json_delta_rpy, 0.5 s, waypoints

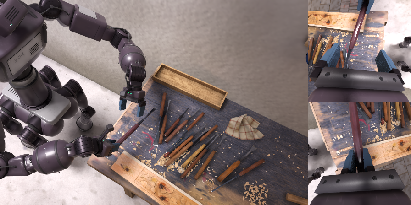R 732 -102 147, 33 60 -73, 94 -19 28, 20. L 717 64 201, 23 -66 -71, -95 1 -31, 94. Camera 1112 -437 1321, -25 45 -86, 86 51 2

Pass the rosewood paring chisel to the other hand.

{"right": {"position": {"x": 4.2, "y": 18.9, "z": 5.4}, "rotation": {"roll": -1.9, "pitch": -2.2, "yaw": 10.5}, "grip": 0.00}, "left": {"position": {"x": -0.1, "y": 0.0, "z": 0.1}}}
